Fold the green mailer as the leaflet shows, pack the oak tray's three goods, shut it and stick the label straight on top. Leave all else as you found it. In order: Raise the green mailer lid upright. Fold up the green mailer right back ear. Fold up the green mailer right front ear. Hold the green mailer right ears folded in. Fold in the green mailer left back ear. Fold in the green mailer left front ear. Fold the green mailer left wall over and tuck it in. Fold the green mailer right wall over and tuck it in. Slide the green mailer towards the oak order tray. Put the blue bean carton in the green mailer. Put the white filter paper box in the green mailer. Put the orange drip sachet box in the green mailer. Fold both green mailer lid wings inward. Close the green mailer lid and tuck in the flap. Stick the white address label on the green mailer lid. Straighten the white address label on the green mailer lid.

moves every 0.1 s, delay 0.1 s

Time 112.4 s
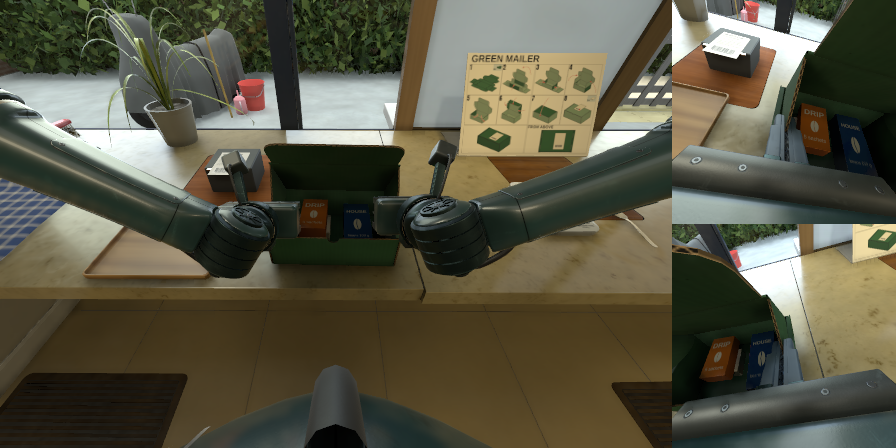C542 R533573349498548588600499503007e601514299 L476576350499547588600500501002e416507299 E500542

hold
hold
R500499499
R502492488500500500500
R506486478
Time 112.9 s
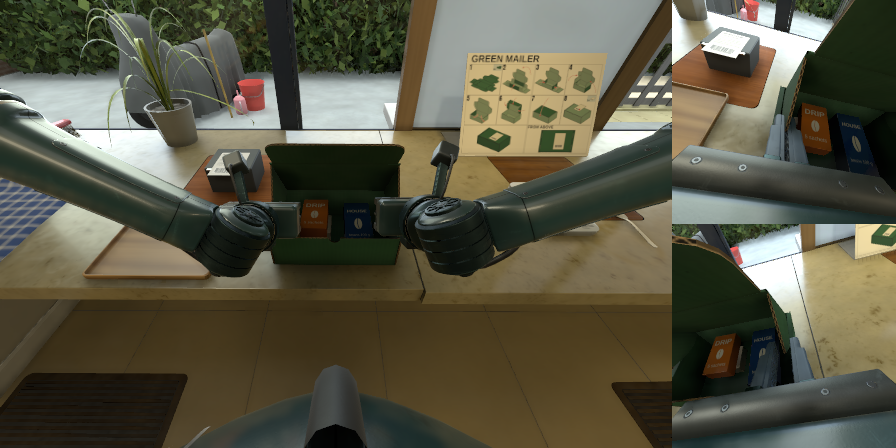C542 R533573348497549587600500504018e602514298 L476577350499548588600500501002e416508298 E500542

R515487482500499499503
R521490491499497498507
R521489501494488494500e536492461
R516485508490477489505e539489451
R510483509490474488500e527487457
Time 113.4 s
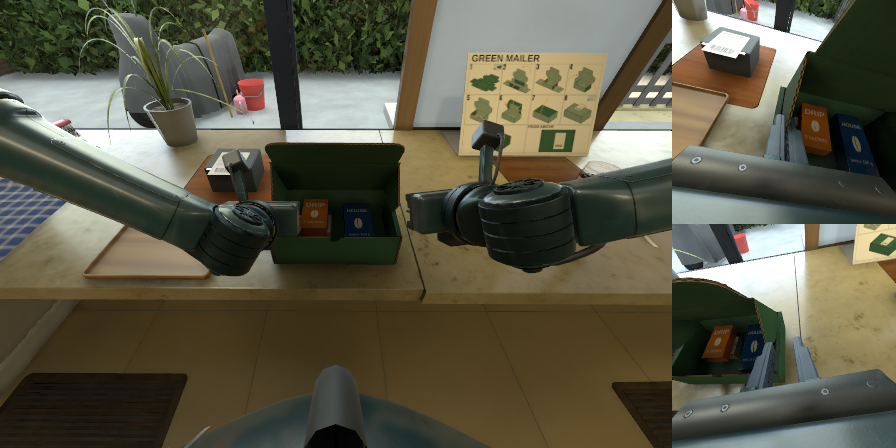C542 R542565342489555583598494518029e615510286 L476576350499548588600500501002e415507298 E500542

R506484508490475489500e512484469
R503485509490476489507
R502484509491477490500e500492491
R500485508491477490500e500504503
R500484509490476490509e499512513
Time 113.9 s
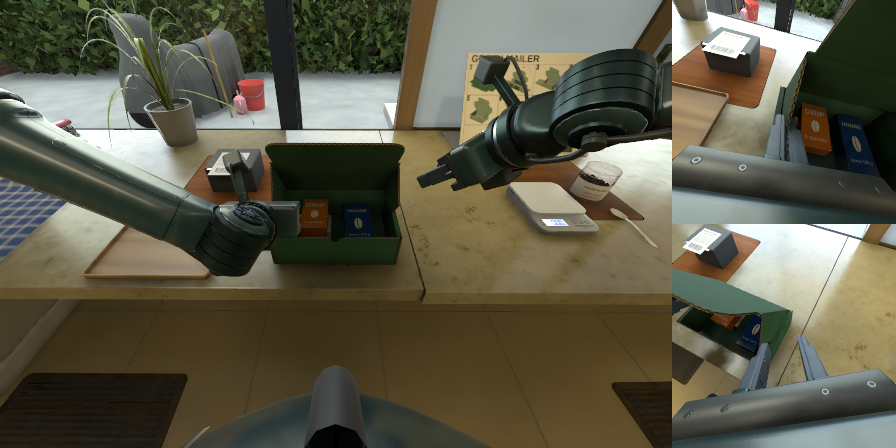C542 R545556348467572561578484561037e622503270 L476576350499548588600500501002e416507299 E500542

R498482511488472488500e492512524
R496479512487468486509e478502532
R493476514487466485500
R489474515487466486505
R482479512488470489500
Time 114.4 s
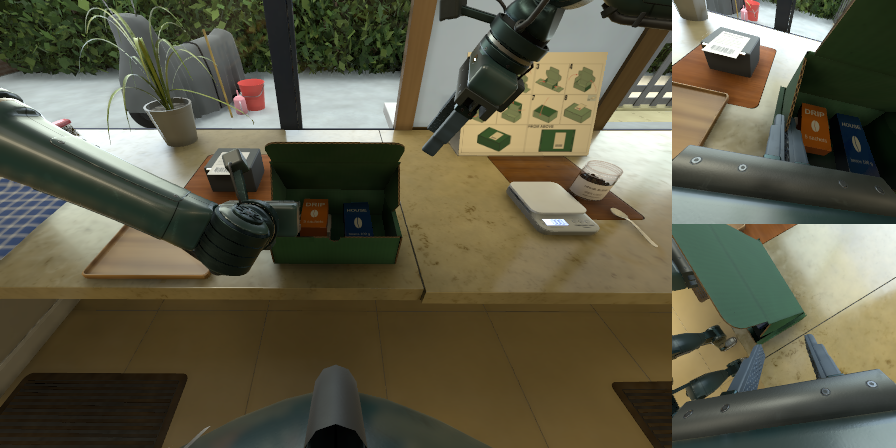C542 R543544355464591521528489596059e613505284 L476576350499548588600500501002e415507298 E500542

R475486509490478491500
R464494504493487494500
R453501500495495498500
R448505498496499499500
R446506497497500499500e457499511
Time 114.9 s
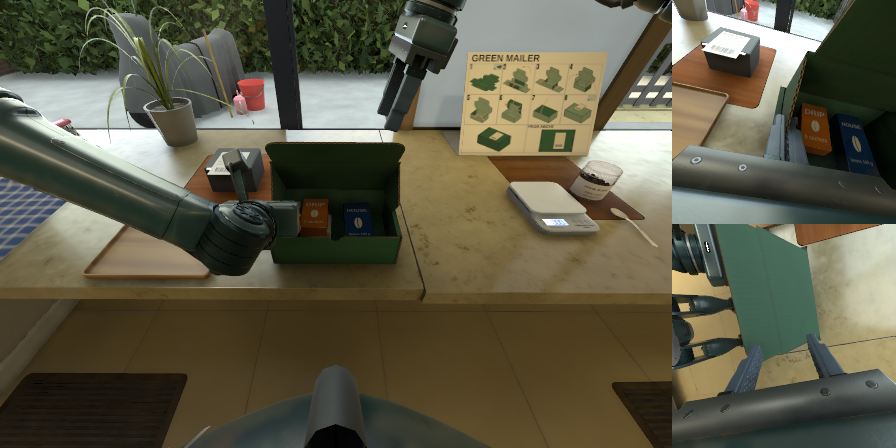C542 R523539357471596496498504600060e585502301 L476576350499548588600500501002e416507298 E500542

R448506497497501500500e458500508
R455505497497501501500
R464504498498500500500
R473503499499500500500
R485502499
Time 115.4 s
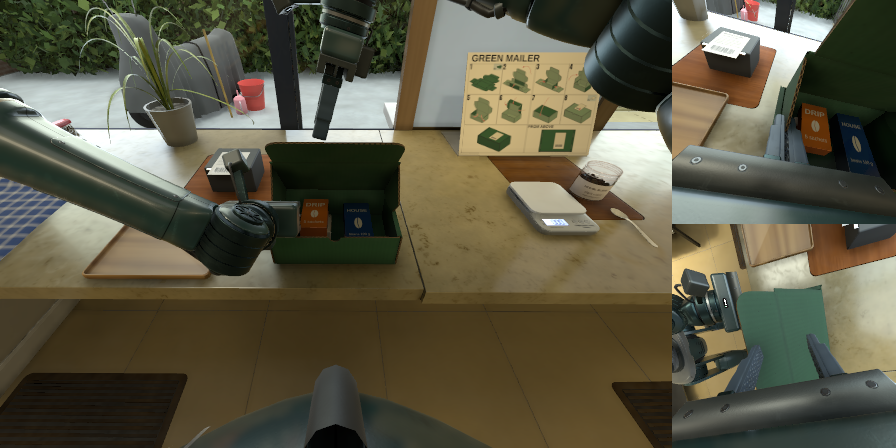C542 R498542356472596491498509600060e563504305 L476576350499548588600500501002e416507298 E500542

hold
hold
hold
hold
R500507502499501500510
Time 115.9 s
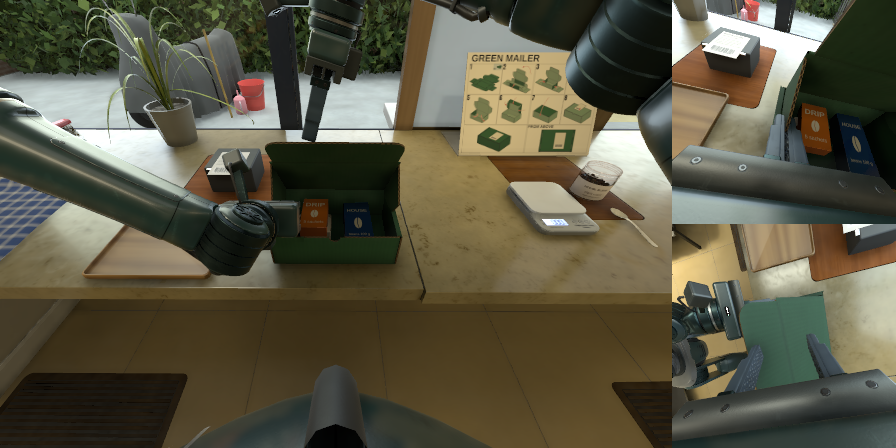C542 R496542356472595491498509600060e559504305 L476576350499548588600500501002e416507298 E500542

R501514503499502499500
R501517497501502499500
R501518489504501500500
R501521488505500500500
R501524492506500500500
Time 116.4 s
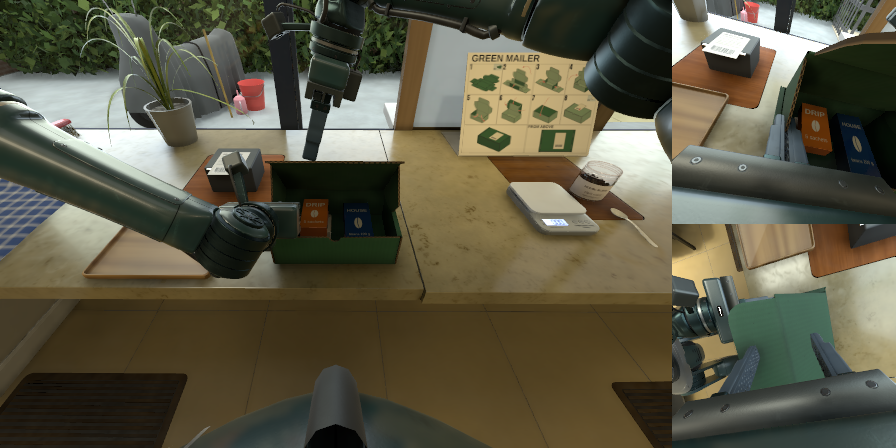C542 R496550353472596494501507600070e564505306 L476576350499547589600500501002e416508299 E500542

R500526497505500500500
R500526502504500500500
R500524506505500499500
R500522510505500499500e500503501
R500518514505500500500 L500499500500500500500
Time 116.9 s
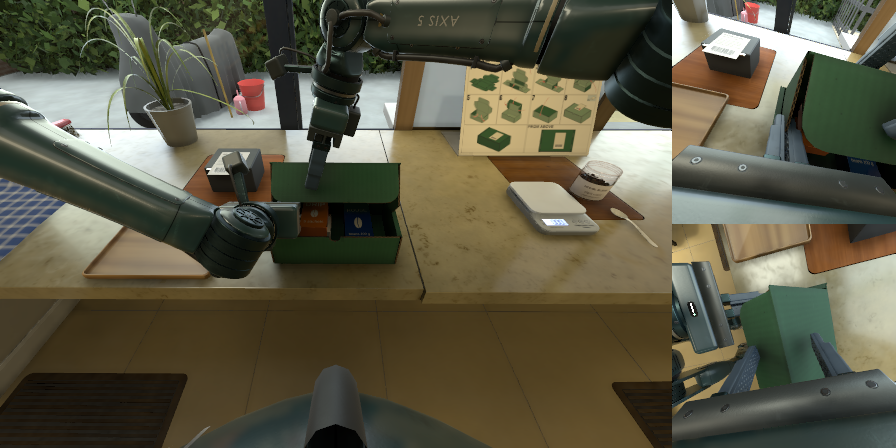C542 R496561354472596502501498600070e570507306 L476576351499547588600500501002e416508299 E500542

R500514516505500500500
R500511516505500500500
R500508515505500500500 L500499500
R501504506502500500500
R501499495498500500495
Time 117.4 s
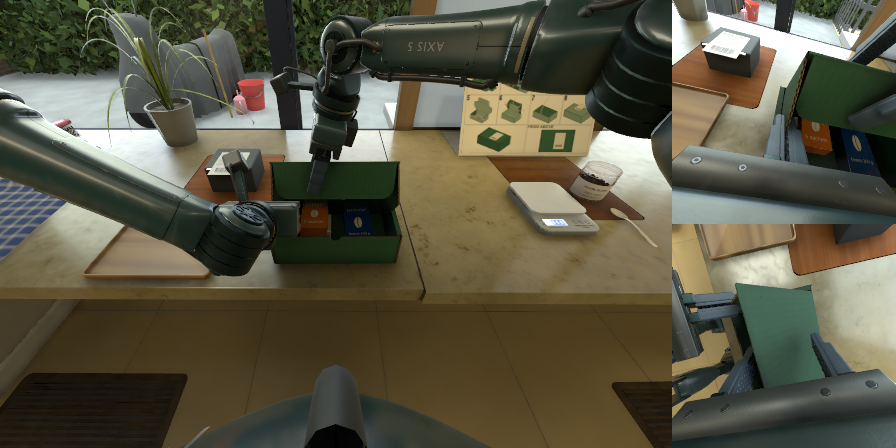C542 R496567361472596509501491600070e568510308 L476576351499548588600500501002e415508298 E500542

R501494485496500500500
R501489481496500500487
R500484484496500500500
R499483486496500500500 L499501501500500500510
R499488491497500500500 L498501506500501501500
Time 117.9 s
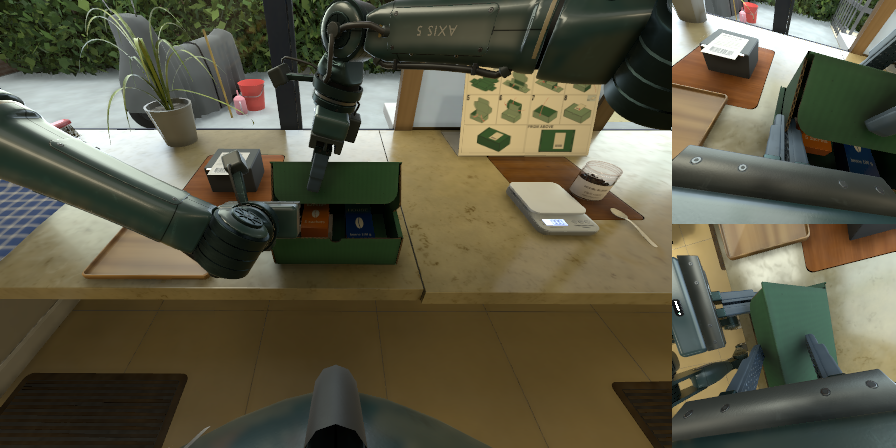C542 R496563354472596502501498600057e570507307 L477576350500546589600500500002e415508298 E500542

L499501508500502501513
L500501505500502501500
L500499499
L500491483500500500500
L498484470499500500505e495485489
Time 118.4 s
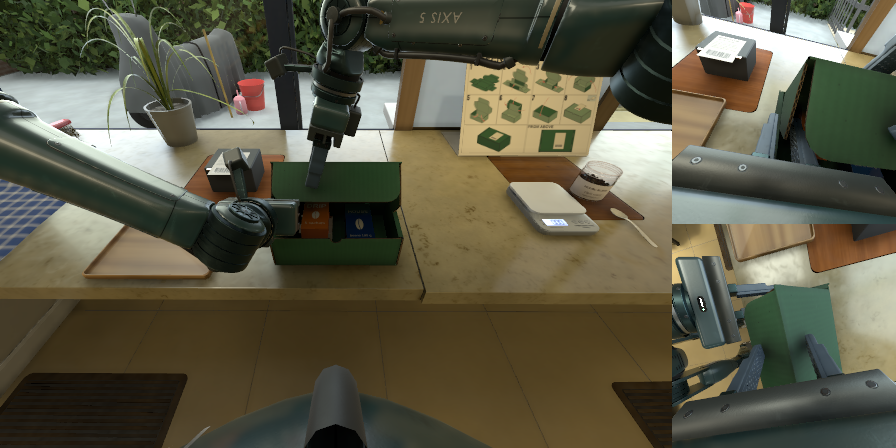C542 R496560352472596500501500600056e570506306 L476575351501547589600501498018e414508298 E500542

L491485475496500500500e486485484
L484491487493501500505e471497480
L474496499488503499500e455511471
L468499508482504498500e449516464
R500501500501500500500 L473503518477505495500e460518470
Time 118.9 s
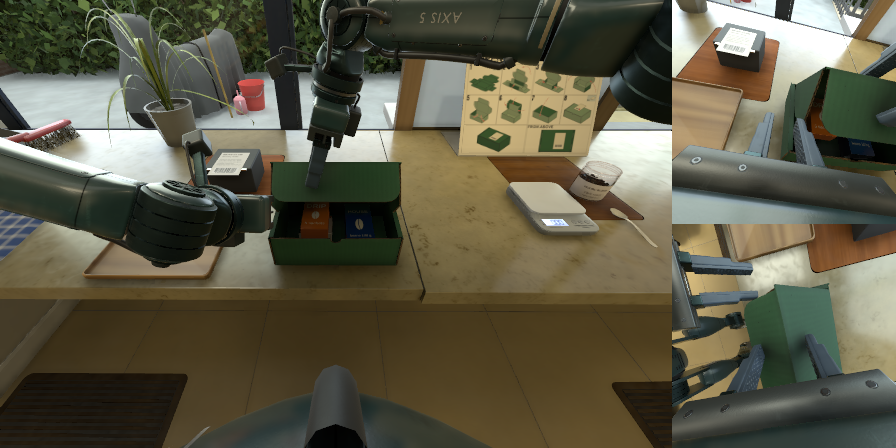C542 R496560352472596500501500600056e570506306 L467570343504559581600500495028e401505288 E500542

R500501499502500500497 L482507526473506491500e478518485
R500502499502500500500 L490509531470505488500e493522504
R500501499502500500500 L495509534470505486503e504527519
R500501498502500500500 L498510532472505487500e515522527
L500508528475505488500e522517529
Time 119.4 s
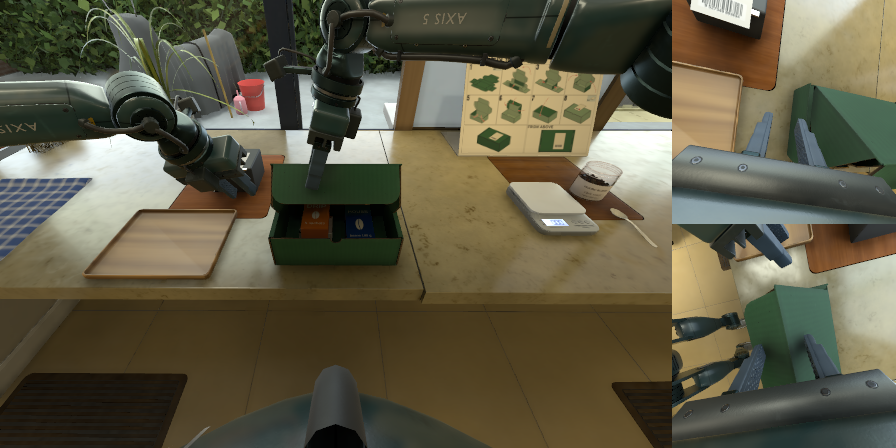C542 R496560352472596503501497600053e571505306 L460573357524586544597477491031e391517284 E500542

R500501498501500500500 L501506526478504489500
L503507527481503491500
R500501499501500500500 L508510527486502494500
R500501498502500500500 L512513528489502496500
R500501498502500500497 L519515527493501498500
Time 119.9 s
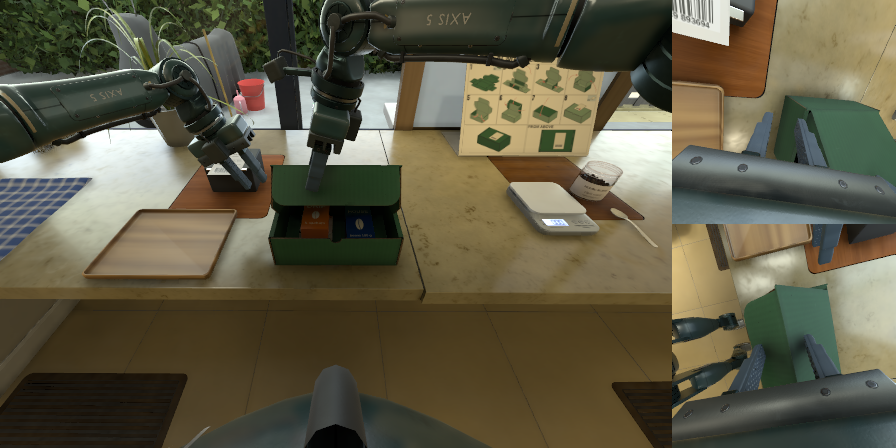C542 R496560351472596506501494600053e572504305 L462578374544590504590456498031e408527301 E500542

R500501498502500500500 L528517526497500501500
R500501498502500500500 L536516519500499504500
R500501498502500500500 L544512509501499506500
R500501498502500500500 L544508503501499507500
R500501497502500500500 L541506500501500506500
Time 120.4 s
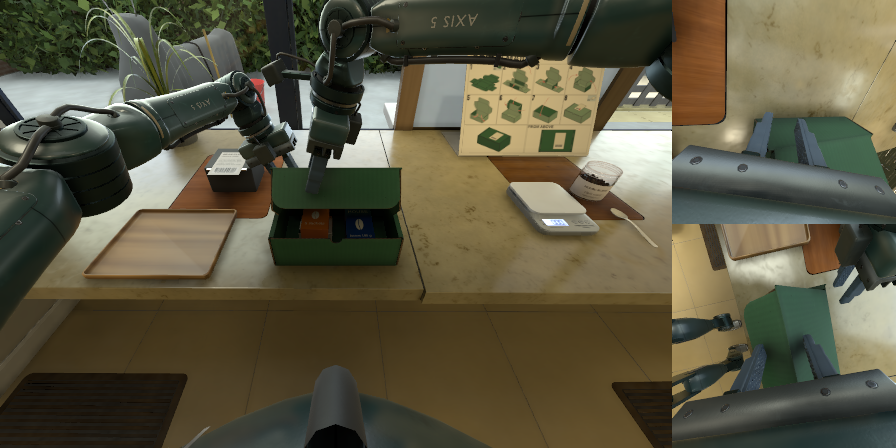C542 R496561350473596510501490599051e573503304 L481587383540592498592460500031e437534312 E500542

R500501497502500500497 L531504495501500505500
R500501498502500500500 L517502489
R500501499 L506500490
L500499495
L500500499
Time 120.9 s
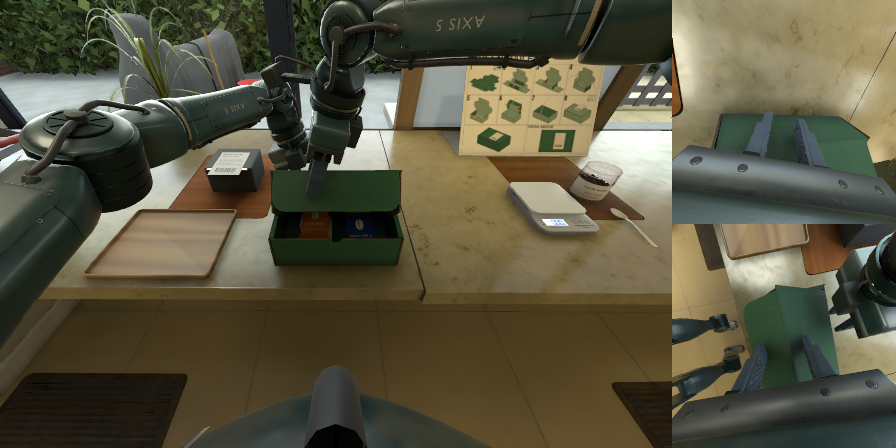C542 R496561349473595513501486599048e575502303 L493588380535594499594465499031e443533313 E500542

hold
hold
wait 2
R501504496505499500495
R501508492510499500491
R502510492513499500500e507486490
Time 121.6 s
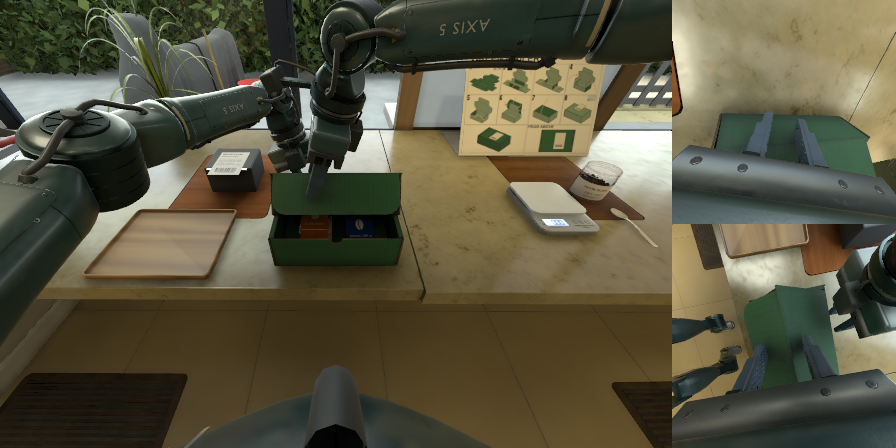C542 R496562348472594518500481598043e576501303 L493588380535594499594465499031e443533312 E500542

R502511495514499500497
R501513499514500500500
R501514502513500500500 L500500500
R501515503511500500500
R501515503508500500500
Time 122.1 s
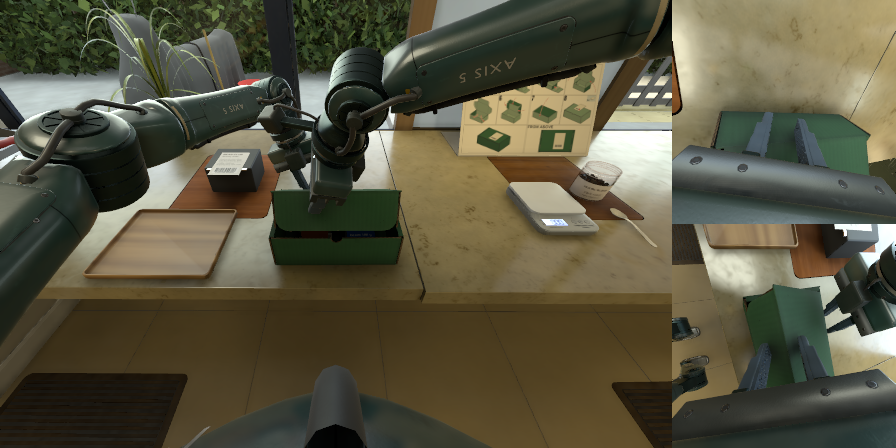C542 R496568346472587541499457590038e577495298 L493588380535594499594465499031e442533313 E500542

R500515503504500500500
R500516502501501500504
R500517501
R500521500497500499508
R501525498492500499500
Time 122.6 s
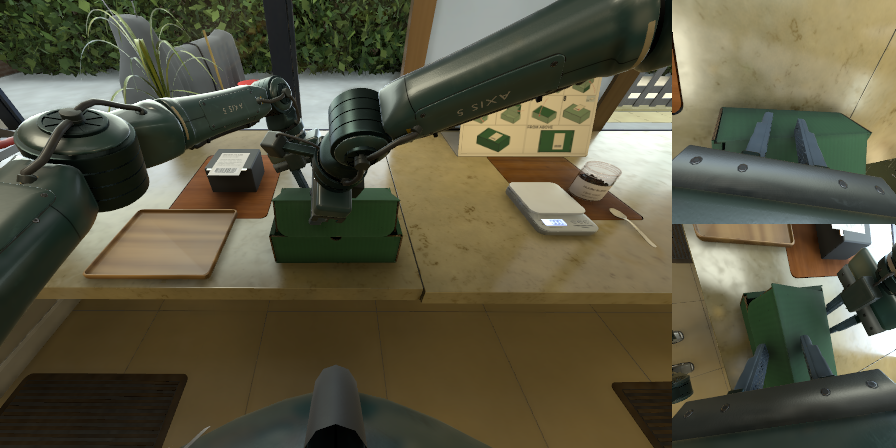C542 R496573346472583547500451587050e575494299 L493588380535594500594465500031e442533313 E500542

R500517498490500500510
R500509493488500500500
R500505490486500500508
R499507490488500500500e502509505
R499510492491500500503
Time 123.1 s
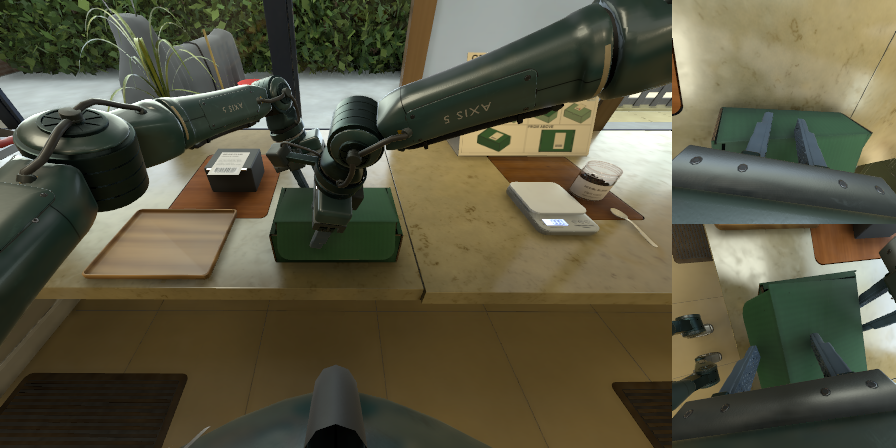C542 R496581342472592529499470595069e576501302 L493588380535594499594465499031e442532312 E500542

R499511494494500500500
R500512497496500500500
R500512498497500500500
R500514498496500500500
R500514498
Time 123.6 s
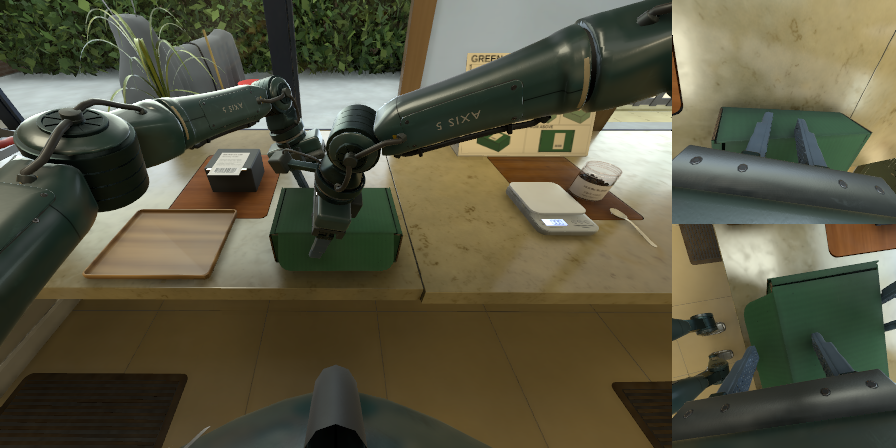C542 R496585341472593523500476597072e576504304 L493588380535594500594465500031e442533313 E500542

hold
hold
hold
hold
hold
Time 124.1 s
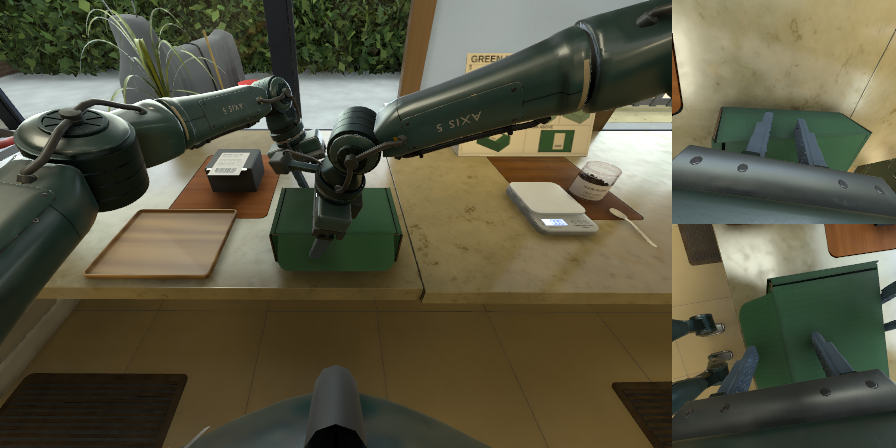C542 R496585341471593524500475597072e576504304 L493588380535594500594465500031e442533313 E500542

hold
R500505497494500499497
R500496496492500499500
R500489495493500499496
R500483497495500500494
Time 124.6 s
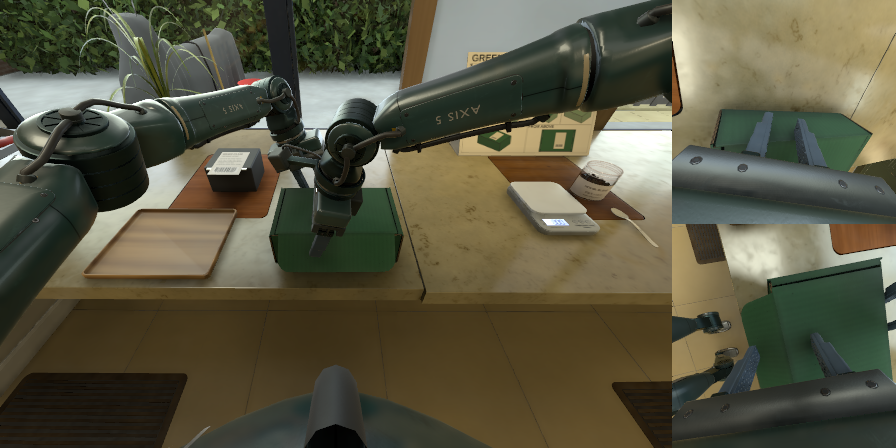C542 R496583339473594518500481598067e576504304 L493588380535594499594465500031e442532312 E500542

R499480499496500500500
R499481501497500500496
R500482502497500500500
R500482504497500500497
R500483506497500500500
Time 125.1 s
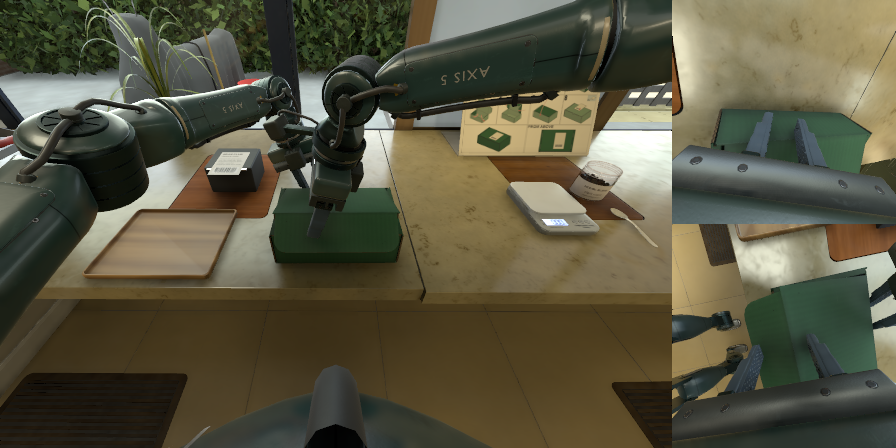C542 R496574340472595512500487599060e577503303 L493588380535594499594465499031e442532312 E500542

R500485506497500500500
R500487507497500500500
R499488507498500500497
R499489507499500500500
R500490508499500500500
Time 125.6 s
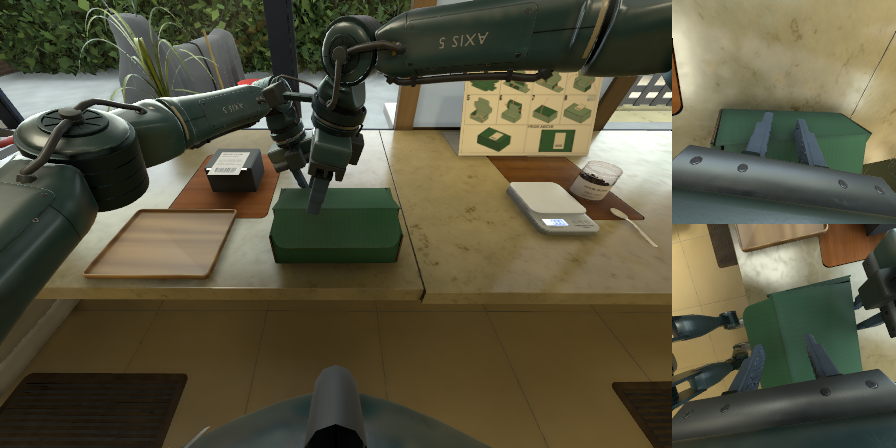C542 R496565343472596507500493600054e576503304 L493588380535594499594465499031e442532312 E500542

R500491507498500500500
R500492507
R500495504
hold
hold
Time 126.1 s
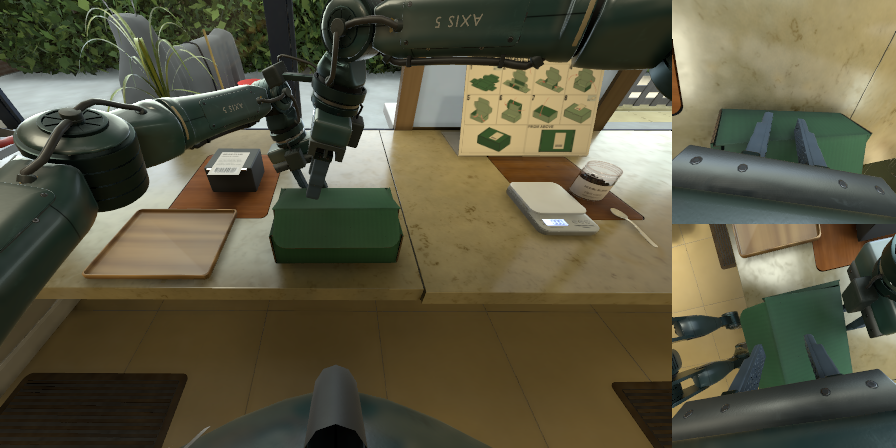C542 R496561347472596505500495600054e574504304 L493588380535594499594465499031e442532312 E500542

hold
hold
R500506497503500500506e502495497
R500512493506500500513
R501514492507500500500
R501514493507500500507
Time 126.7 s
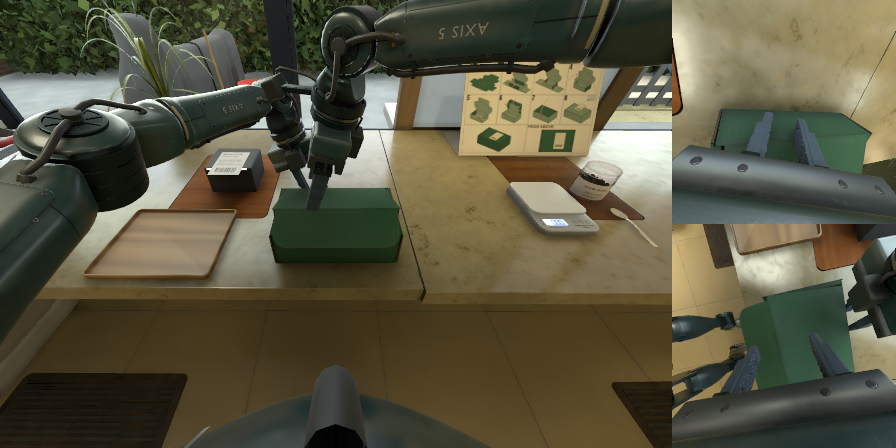C542 R496564345472596511500489599067e576502303 L493588380535594499594465499031e442532312 E500542

R501514492507500500500
R500514492507500500508
R500514494507499500500
R500514497507499500507
R500513504508500500500
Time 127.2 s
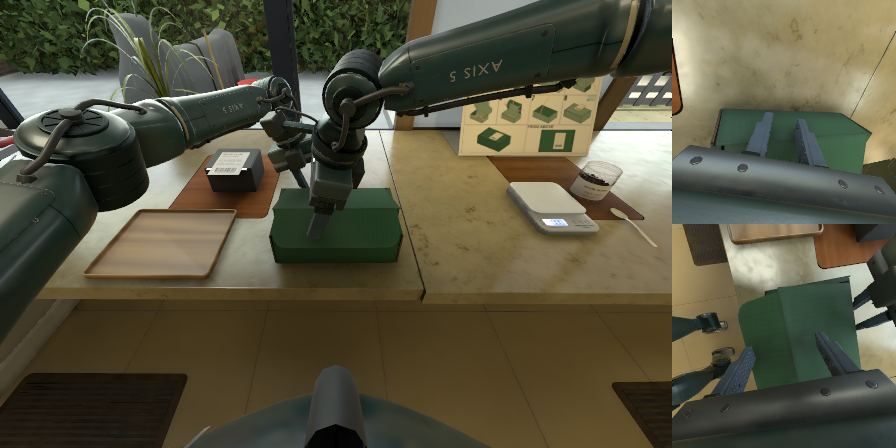C542 R496571341472594522499477597082e578499301 L493588380535594499594465499031e442532312 E500542

R500511511509500500495
R500505514509500501500
R500498514509500501488
R500493511507500500500e496491495
R500489508505500500491
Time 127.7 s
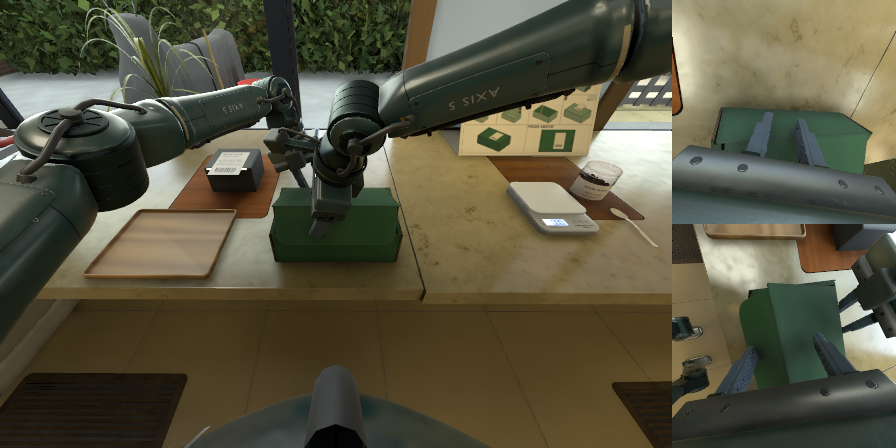C542 R496575346472588538499460592075e576498300 L493588380535594499594465500031e442532312 E500542

R500488508
R500490508503500500485
R500495509504501500500
R500499509505500500500
R500500506
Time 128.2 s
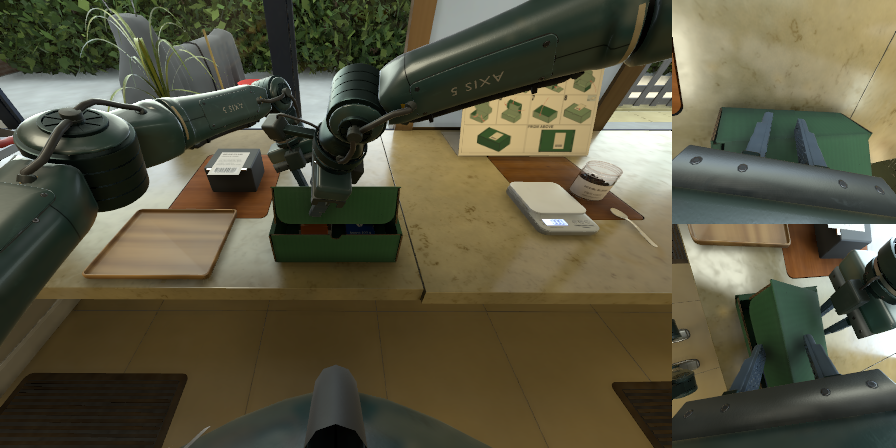C542 R496570350472586543499455589052e575495299 L493588380535594499594465500031e442532312 E500542

hold
hold
R500506500501501500488
R500513499501501500489
R500516498500500500500
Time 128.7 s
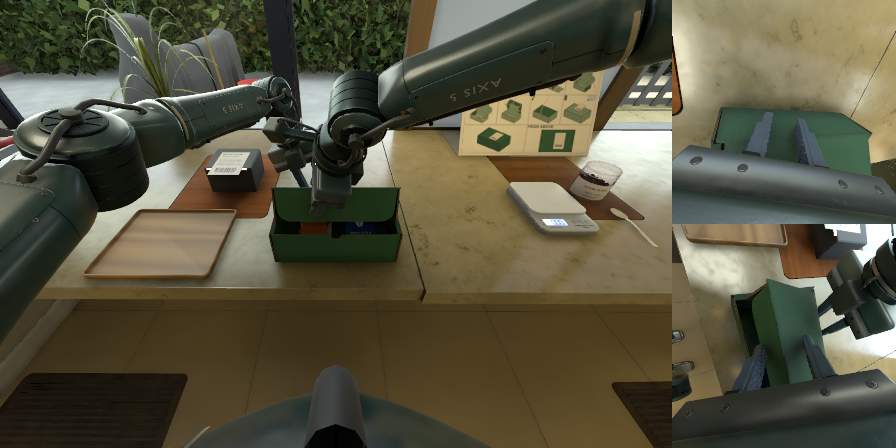C542 R496571351472584546500452588045e575495299 L493588380535594499594465500031e442532313 E500542

R500518497498500500507
R500517497495500500500
R500514495492500499510
R500510491488500499500
R500506489486500500509
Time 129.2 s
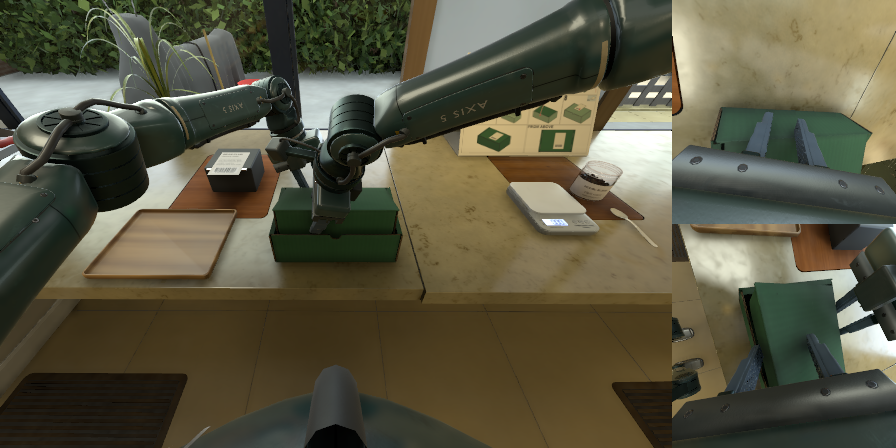C542 R496578349472588539499459591061e574498301 L493588380535594499594465500031e442532312 E500542

R500507488487500500500
R500510490490500500503
R500512493493500500500
R500513496496500500500
R500513497497500500500
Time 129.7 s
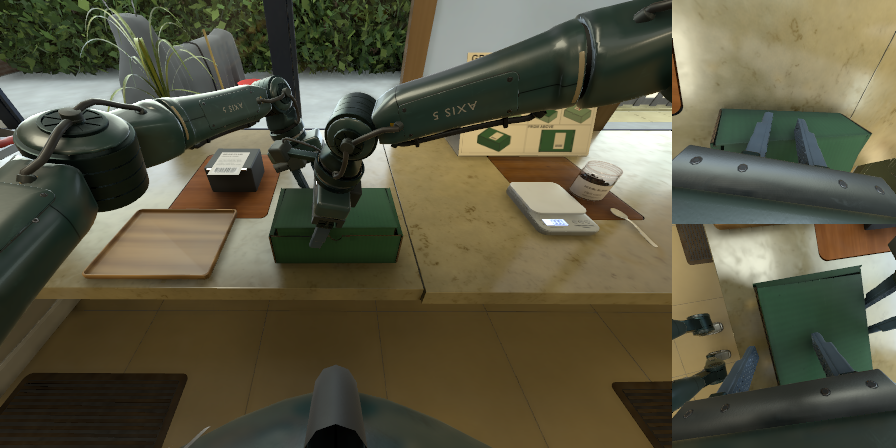C542 R496582345472593524500475597072e576504304 L493588380535594499594465499031e442532312 E500542

R499512498497500500500
R500508499
hold
hold
R500494499e499496498 L492487504501501502500
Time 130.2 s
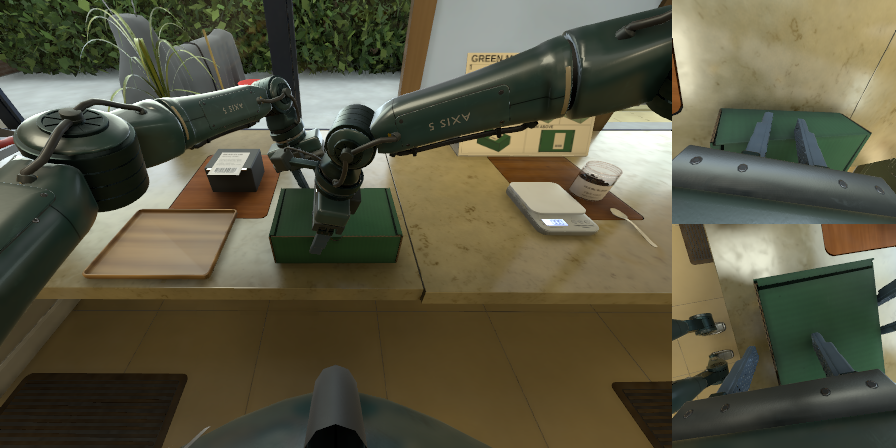C542 R496586344472594522500478597072e575506305 L493588380535594499594465499031e442532313 E500542

R501484500498500499496e501492496 L483475506503504504500
R504481503498500499500 L474475502510511509500
R509484506498500499488 L466482497516518515500
R517489511497500498500 L463488493519523518500
R523492516496500496484 L463490492520525520500e462469482
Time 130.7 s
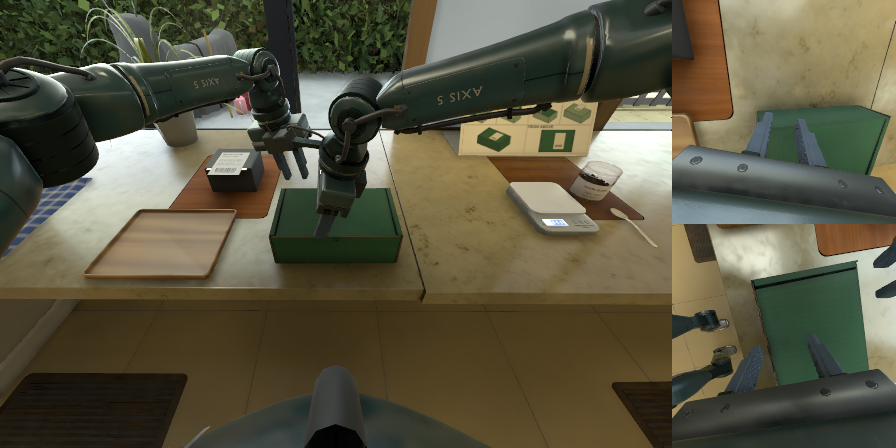C542 R499579346474595518499481598058e577504304 L480578380519598511596485475031e434523310 E500542

R529494520496500495500 L463490492521525521500
R532495522495501494480 L464491492521525521500
R533496523495501494500 L464493495520525520500
R533496523495500494482 L465496499520525520500
R533496523495501494500 L465500506521525521500
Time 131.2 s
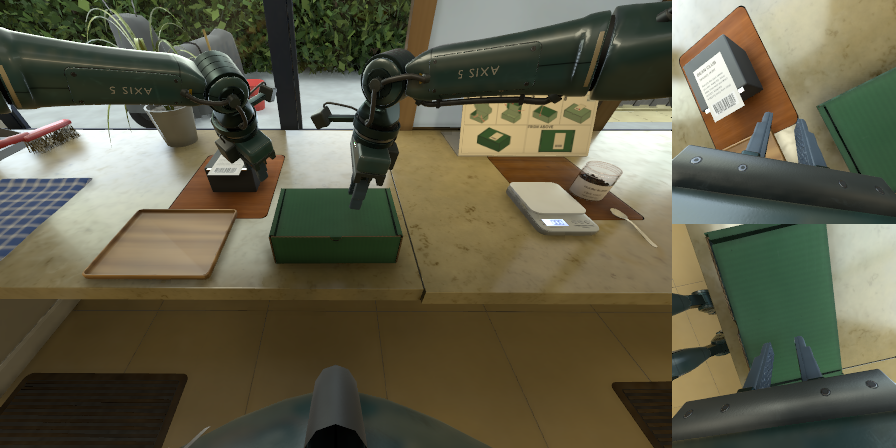C542 R517576357484598509499490600026e581508305 L459573376494588548569538438031e414510299 E500542

R531497521495501495488 L466502512521525520500e468512484
R528497518496500495500 L466506517520525520500e464528485
R523497516497500496492 L466508520520524520500e467529484
R519498514497501496500 L470507518518521517500e473527485
R516498511498501497500 L477505514515517514500e478525486
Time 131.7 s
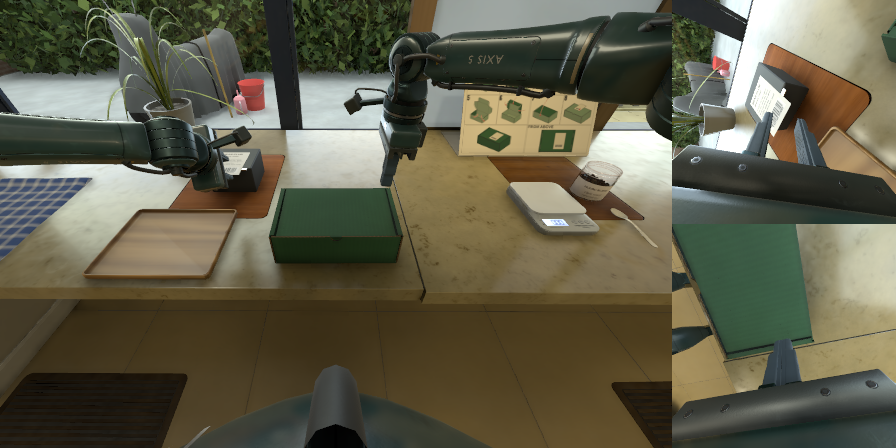C542 R532574367492600501499499600000e581511306 L441576384495560580516580441031e396518289 E500542

R509499506 L487503508509510508500e488517492
Le496506497
hold
hold
L498506503500499500503
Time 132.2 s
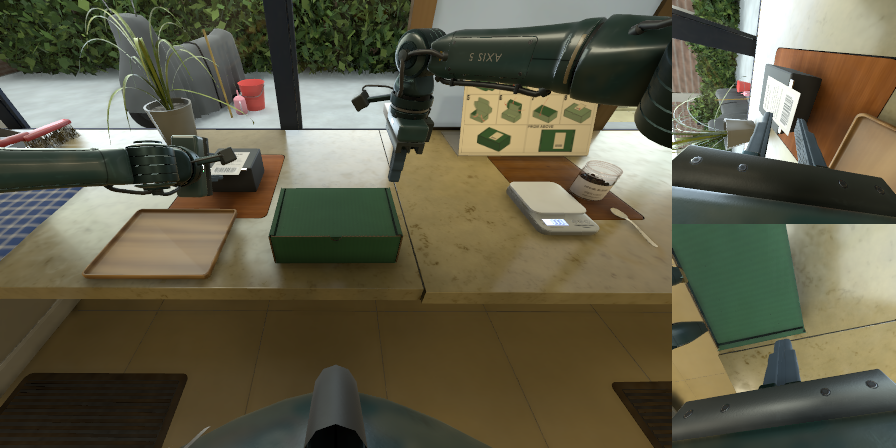C542 R536574369494600500500500600000e579512307 L436576387500551586500586449031e390524285 E500542

L497511505
L498512507
L499509508
L499506510
L499503511500500500495
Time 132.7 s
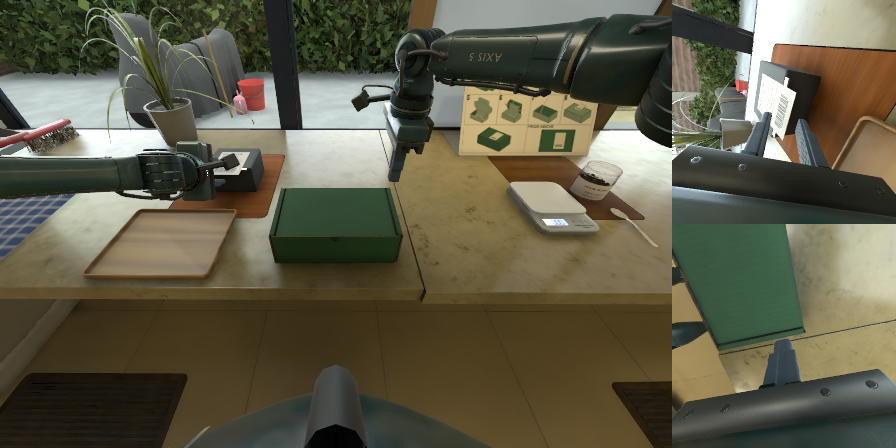C542 R536574369494600500500500600000e579512307 L435581390500551586501586449034e392527287 E500542

L500501511
L500500510500500500497
L500500510
L500500509
hold
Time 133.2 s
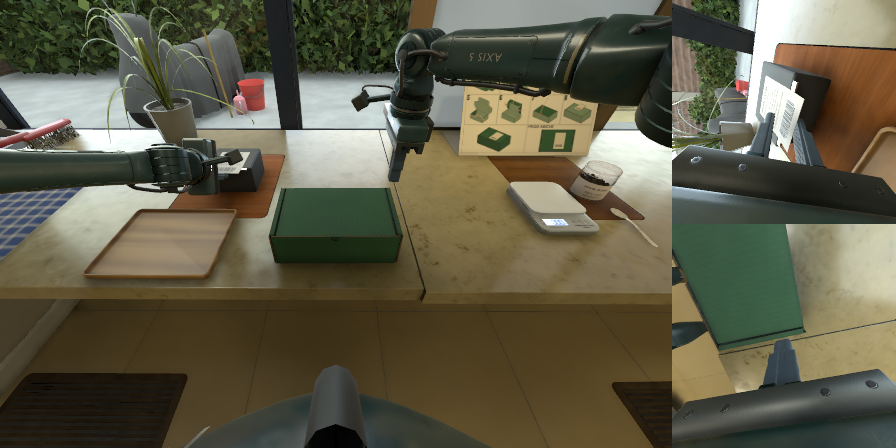C542 R536574369494600500500500600000e579512307 L435582396500551586501586449026e395528291 E500542

L500499502
hold
L500500500500500500474
hold
hold
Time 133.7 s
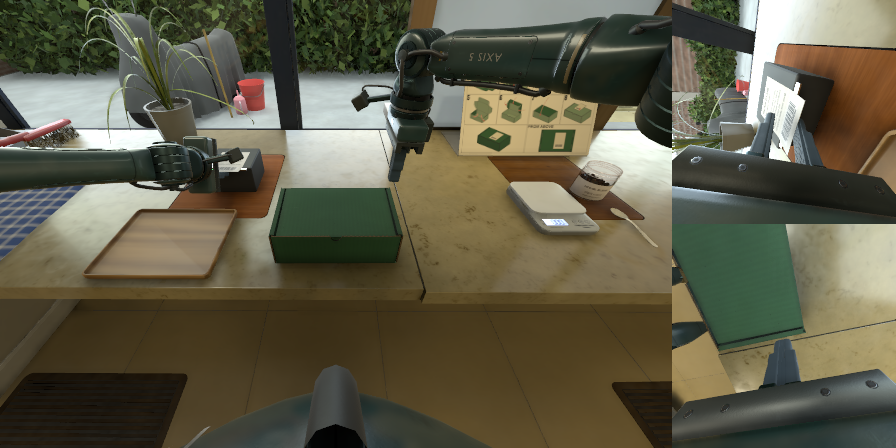C542 R536574369494600500500500600000e579512307 L434582397500551586501586449025e396528292 E500542

hold
hold
hold
hold
hold
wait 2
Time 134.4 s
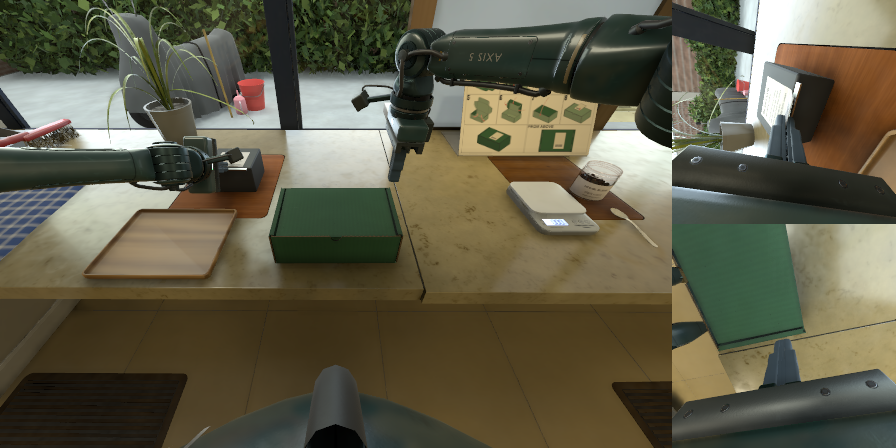C542 R536574369494600500500500600000e579512307 L434582397500550586501586450000e396528292 E500542

hold
hold
L500501499
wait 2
L500493499
L500486500
L500481501
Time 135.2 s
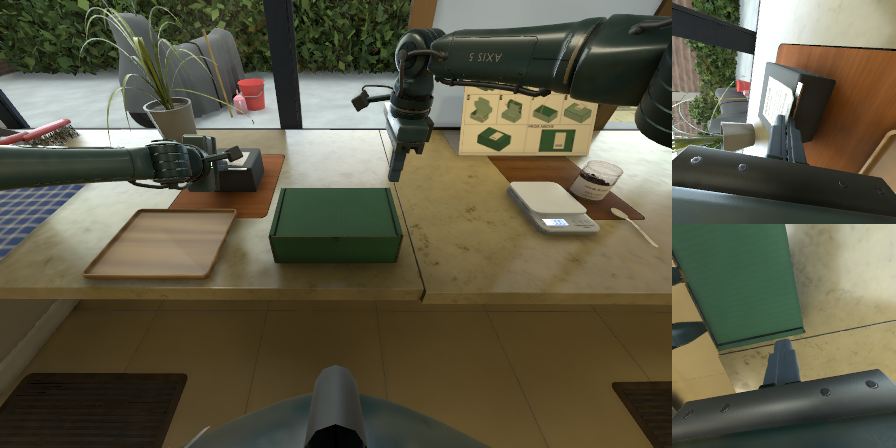C542 R536574369494600500500500600000e579512307 L434580397500550586501586450000e396527291 E500542

L500479500e501487498
L500470497e500481495
L502462493e498478491
L508467490e499482492
L515479488
